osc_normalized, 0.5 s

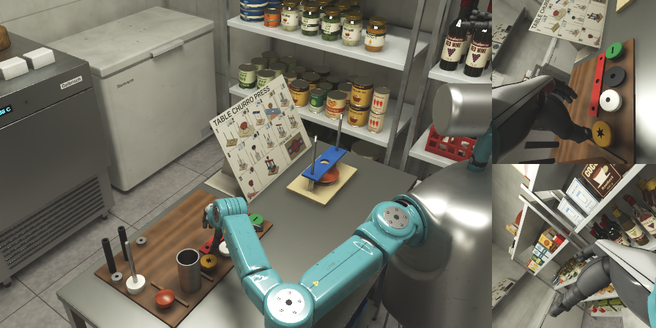R 499 -316 547, 86 50 3, 50 -86 -2, 96, tips 15 -12 123, 21 106 124, 4 106 125. L 416 544 100, 12 24 -96, -98 20 -8, 68, tips 15 -5 124, 24 -88 125, 7 -88 125. Base. Camera -437 817 991, 74 -33 -59, -41 -91 0

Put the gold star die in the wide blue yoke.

[0.000, 0.000, 0.000, 0.000, 0.000, 0.000, -1.00, 0.000, 0.000, 0.000, 0.000, 0.000, 0.000, 0.000, 0.000, 0.000, -0.139, 0.096, -0.161, 0.020, 0.062, -0.009, -0.40, 0.000, 0.000, 0.000, 0.000, 0.000, 0.000, 0.000, 0.000, 0.000, 0.000, 0.000, 0.000]
